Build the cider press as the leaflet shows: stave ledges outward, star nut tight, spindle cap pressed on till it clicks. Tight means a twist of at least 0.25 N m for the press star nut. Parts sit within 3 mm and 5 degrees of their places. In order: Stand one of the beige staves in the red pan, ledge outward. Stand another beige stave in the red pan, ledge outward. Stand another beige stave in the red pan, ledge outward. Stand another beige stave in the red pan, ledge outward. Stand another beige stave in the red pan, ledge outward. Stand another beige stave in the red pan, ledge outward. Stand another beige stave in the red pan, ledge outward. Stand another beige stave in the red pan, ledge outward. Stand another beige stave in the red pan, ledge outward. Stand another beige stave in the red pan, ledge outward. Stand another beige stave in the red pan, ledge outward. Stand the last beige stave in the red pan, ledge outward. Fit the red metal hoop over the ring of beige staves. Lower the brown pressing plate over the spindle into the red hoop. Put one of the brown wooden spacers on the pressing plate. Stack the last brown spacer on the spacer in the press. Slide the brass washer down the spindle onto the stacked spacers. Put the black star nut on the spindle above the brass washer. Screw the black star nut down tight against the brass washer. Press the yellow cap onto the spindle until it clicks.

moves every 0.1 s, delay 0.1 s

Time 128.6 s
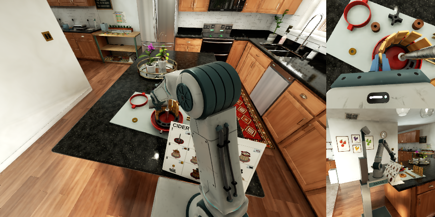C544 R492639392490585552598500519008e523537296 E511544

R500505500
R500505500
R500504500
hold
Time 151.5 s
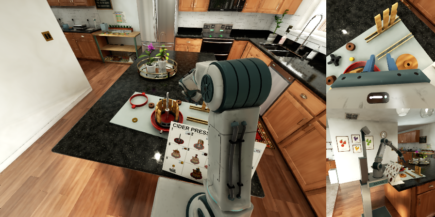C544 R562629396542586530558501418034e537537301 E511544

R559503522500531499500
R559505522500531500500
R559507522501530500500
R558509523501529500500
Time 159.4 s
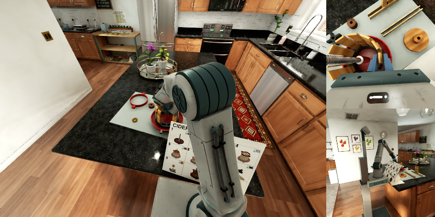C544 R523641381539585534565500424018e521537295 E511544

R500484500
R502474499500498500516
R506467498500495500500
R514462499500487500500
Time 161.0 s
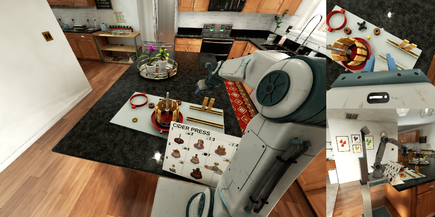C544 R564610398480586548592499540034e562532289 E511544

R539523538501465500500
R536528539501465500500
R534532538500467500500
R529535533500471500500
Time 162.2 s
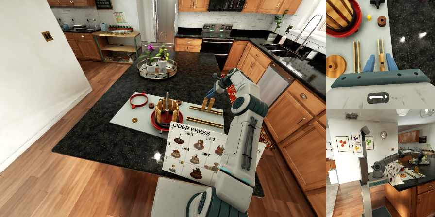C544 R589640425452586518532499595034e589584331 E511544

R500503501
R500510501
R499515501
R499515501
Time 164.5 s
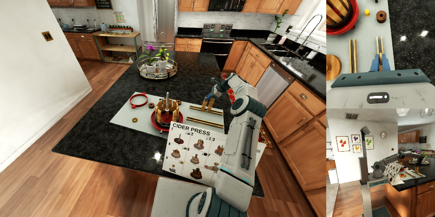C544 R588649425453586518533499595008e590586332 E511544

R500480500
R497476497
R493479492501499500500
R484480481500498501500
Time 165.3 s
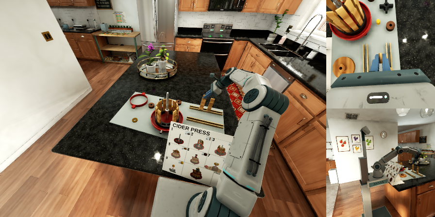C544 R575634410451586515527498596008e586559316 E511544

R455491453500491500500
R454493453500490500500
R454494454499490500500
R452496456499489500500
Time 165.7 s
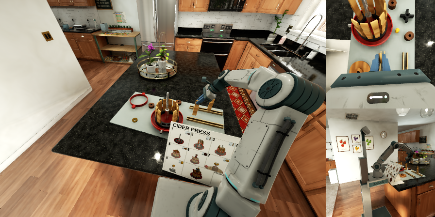C544 R556631390450586509515498599008e579544303 E511544

R450497458500489500500
R448499460500489501500
R448501465499489501500
R453502476499489500500
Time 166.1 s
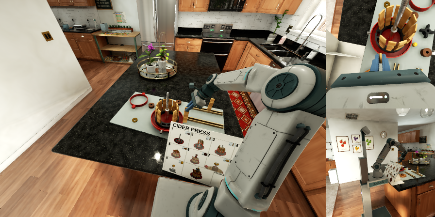C544 R531630371449586500497498600008e571537295 E511544

R458502489500490500500
R466502504500492500500
R474503515500493500500
R482506520500495500500
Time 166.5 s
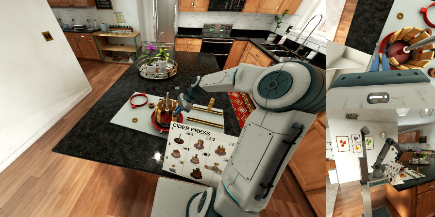C544 R516631371450586493484499599008e567539301 E511544

R489508518500497500500
R495505510
hold
R500499500
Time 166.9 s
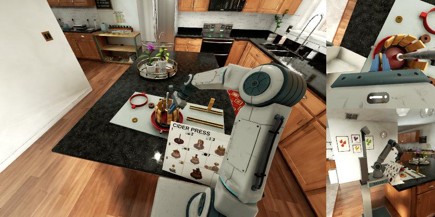C544 R513634376451586491481499598008e567543306 E511544

hold
hold
R501501500
R501502500
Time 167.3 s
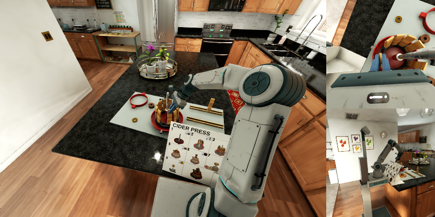C544 R513633376450586492481499598008e567543307 E511544

R501503500
R500505500
R500506500
R500506500
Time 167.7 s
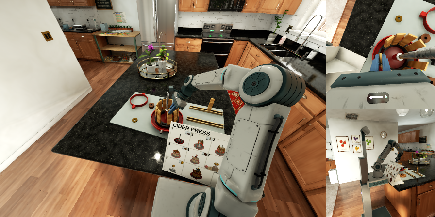C544 R513635376450586492481499598008e567543307 E511544

R501505500
R500500500
hold
hold
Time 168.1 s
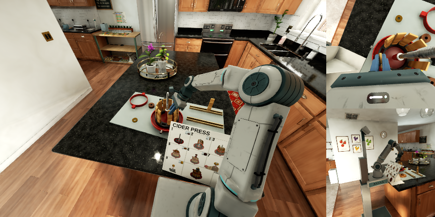C544 R513635376450586492481499598008e567543307 E511544

hold
hold
hold
R500496499
R500492499499500500500
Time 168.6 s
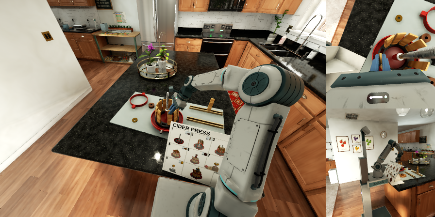C544 R513635376450586492481499598008e567543307 E511544

R500493500
hold
hold
hold
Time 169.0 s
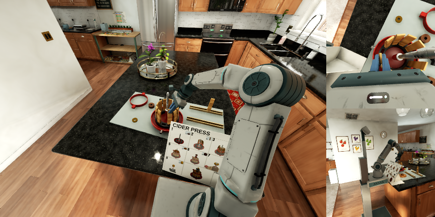C544 R513633376450586491481499598008e567543307 E511544

hold
R500501499
R500502499
R500503500
R501505500
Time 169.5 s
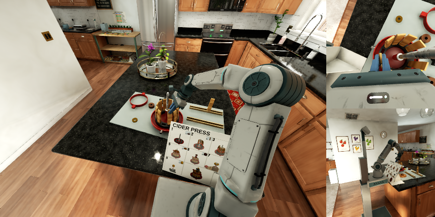C544 R513634376450586491481499598008e567543307 E511544

R501506500
R500506500
R500505500
R500505500
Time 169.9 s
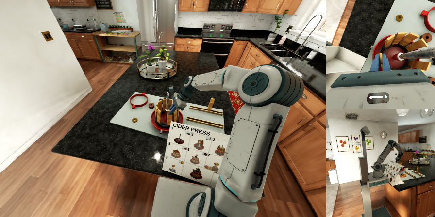C544 R513636376450586491481499598008e567544308 E511544

R500506500
R500506500
R500506500
R500506500
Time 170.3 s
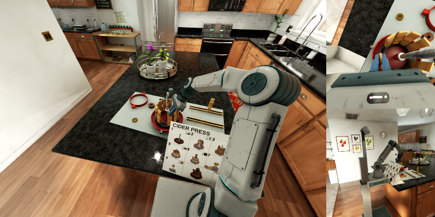C544 R513639376450586491481500598008e568545309 E511544

R500506500
R500505500
R500504500
R500503500
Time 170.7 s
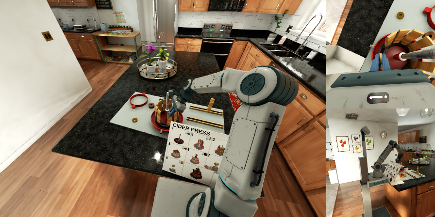C544 R513641376451586491481499598008e568546310 E511544

hold
hold
R500500500
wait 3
R500500500500500500515
R500500500500500500510
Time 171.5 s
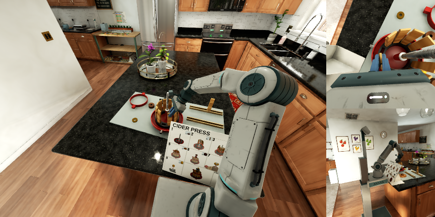C544 R513641376450586491481499598019e568546310 E511544

hold
hold
R500498500
R500490500
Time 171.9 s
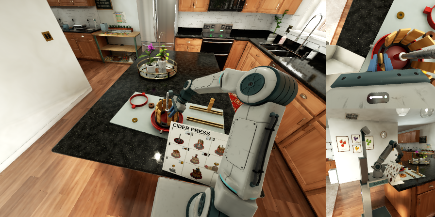C544 R513641376450586491481499598018e568546310 E511544

R501482500
R504481501500501500500
R510483504500502500516
R524486510500506500500
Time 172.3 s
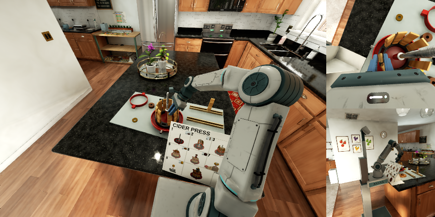C544 R515634376450586492483499598023e568543307 E511544

R539488516500510500500
R550492520500513501500
R557496524500514501500
R559500525500514500500
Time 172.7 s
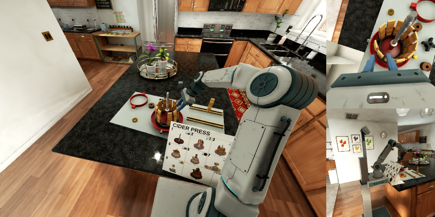C544 R532630383449586500498499600034e574544305 E511544

R560501525500513500500
R559503525500513500500
R559504526500512500500
R558506527500511500500
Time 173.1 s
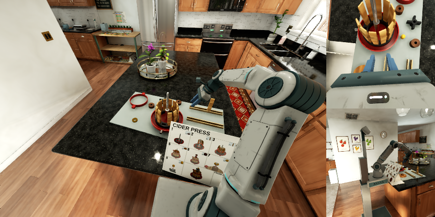C544 R558631394450586509517499598034e583550308 E511544

R557507529500509500500
R555507533500507500500
R552508536500506500500
R547510536
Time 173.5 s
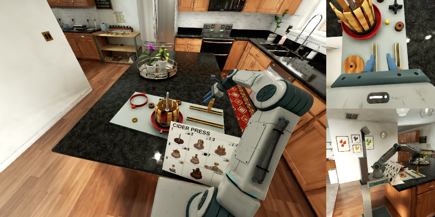C544 R582633407451586515529500596034e591564317 E511544

R542511534501502500500
R530513526
R519514517
R508509509
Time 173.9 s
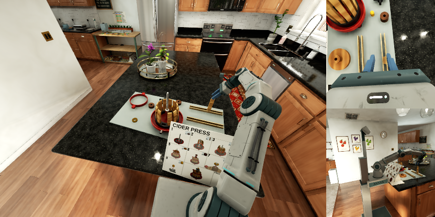C544 R598638419451586517532500595034e594585329 E511544

hold
hold
hold
R499507501
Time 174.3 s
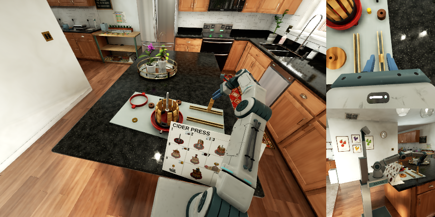C544 R599640421452586517532499595034e594587330 E511544

R499515501500501500500
R499517501
R500514500
R500511500
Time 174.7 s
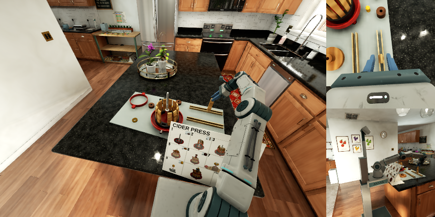C544 R599645421452586517533499595034e594588330 E511544

R500508500
R500505500
hold
hold
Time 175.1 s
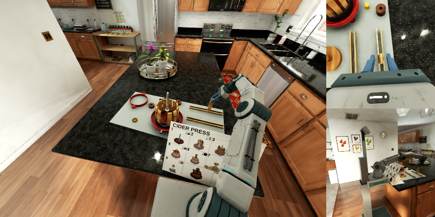C544 R599649421452586517533499595034e595589330 E511544

R500500500500500500466
hold
hold
hold
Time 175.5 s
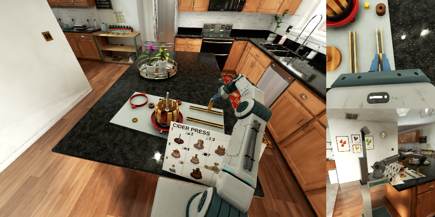C544 R599649421452586517533499595008e595589330 E511544

hold
hold
R500490500
R500480500
R498475497
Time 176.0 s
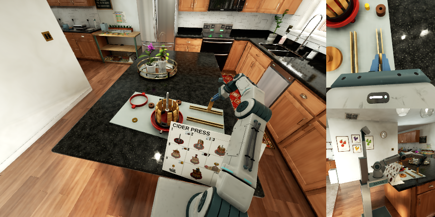C544 R599645421452586517533499595008e594588330 E511544

R493477494
R484476484
R474476474
R464478464
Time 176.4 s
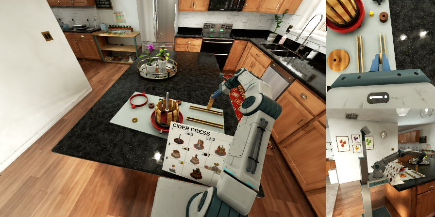C544 R592635415452586518533499594008e593572322 E511544

R458482459
R455485457
R454487457
R453489458
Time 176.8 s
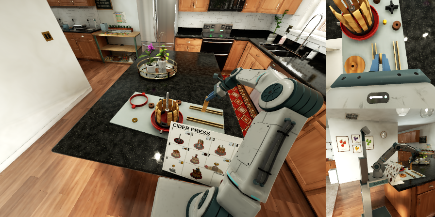C544 R574628397452586518533499594008e586550305 E511544

R452491459
R450492461
R449493462
R447494465
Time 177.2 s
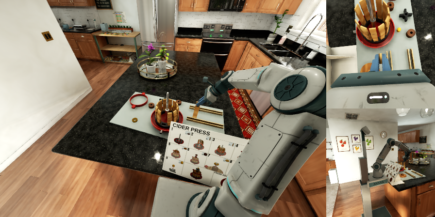C544 R550625379452586518533499594008e574536291 E511544

R446495467
R444496472
R442497476
R440499483
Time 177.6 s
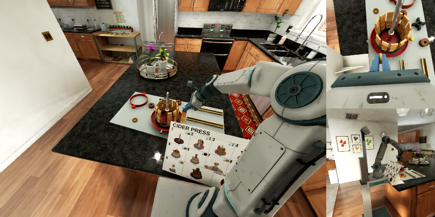C544 R525623367452586518533499594008e562530282 E511544

R441501490
R451504500
R464507509
R477511518
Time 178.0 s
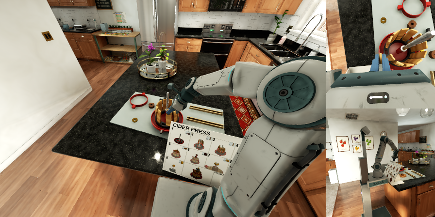C544 R507625367452586517533499594008e557530285 E511544

R486515524501500500500
R494518522
R499518517
R501512509
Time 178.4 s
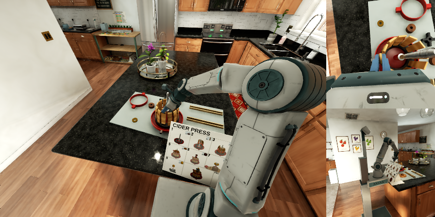C544 R503632376452586518533499595008e559535297 E511544

R501504503
hold
hold
hold
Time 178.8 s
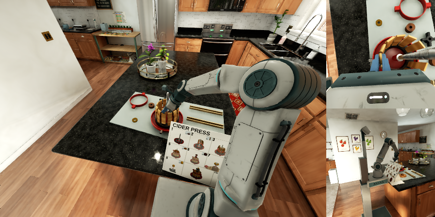C544 R503633377452586518533498594008e559536298 E511544

R501501500499500501500
R502502499
R502503499500500501500
R501505499500500501500
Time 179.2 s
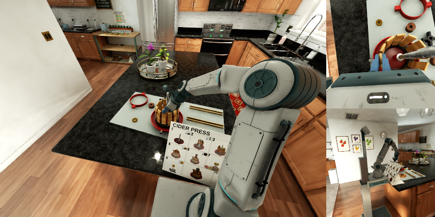C544 R504634377451585518533500594008e560536298 E511544

R500506500
R500506500
R500505500
R500505500
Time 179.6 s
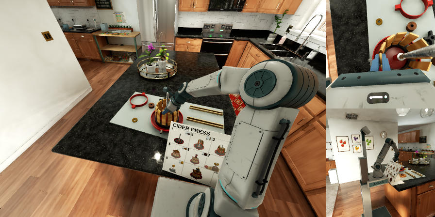C544 R504637377450585517533500594008e561537300 E511544

R500506500
R500506500
R500505500
R500505500
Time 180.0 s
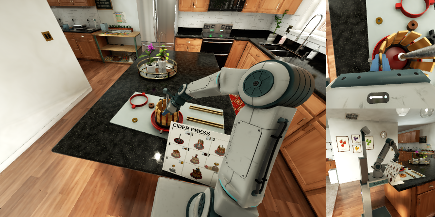C544 R504639377450585517533500594008e562538301 E511544

R500506500
R500506500
R500505500
hold
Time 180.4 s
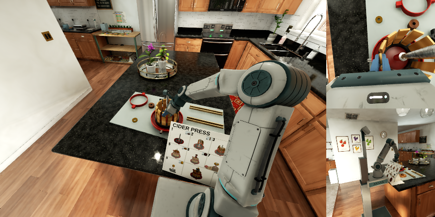C544 R504642377450585517533500594008e562539303 E511544

hold
R500501500500500500515
R500501500500500500510
hold
hold
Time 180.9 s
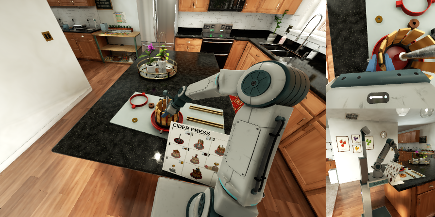C544 R504642377450585517533500594018e562539303 E511544

R500498500
R500489500
R500481500
R500479500500503499500
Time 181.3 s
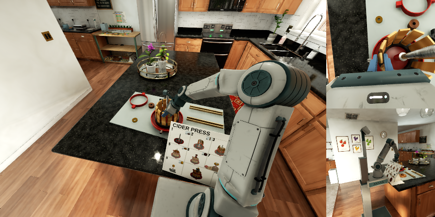C544 R504638377450585517533500594018e561538300 E511544

R499481500499508497500
R498482497497516495500
R498479493496523493500
R501471487495527492500
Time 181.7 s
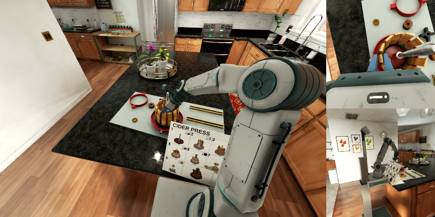C544 R503630376458588523549500587018e552532291 E511544

R504464481494529492500
R510458473493528493500
R514455467493525494500
R516455465494521495500
